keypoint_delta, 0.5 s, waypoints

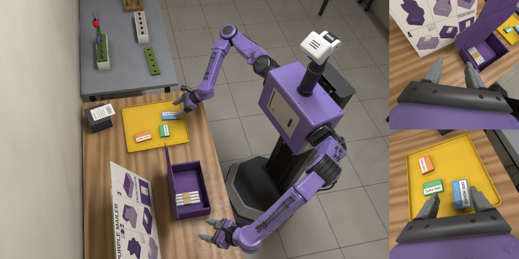R -33 1407 1081, -72 69 -7, -10 0 100, 74. L 103 1255 391, -65 67 36, 48 0 88, 54. Base. Camera 2274, 4 83 56, 100 -5 0

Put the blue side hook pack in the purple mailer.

R498503518499499500500499500 L500500500 B500500500
